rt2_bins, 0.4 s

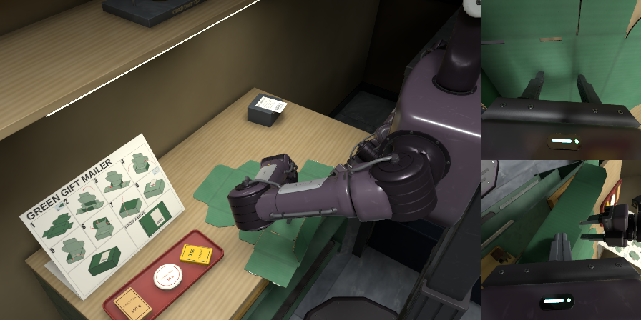R 288 -133 58, 39 68 -62, 32 54 78, 0. L 398 -28 21, 12 -18 -98, 99 -5 14, 60. Base. Camera 64 793 1076, 37 -63 -68, -87 -50 -1

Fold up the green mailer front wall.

0 115 128 141 153 113 127 255 128 128 128 128 128 128 115 128 128 128
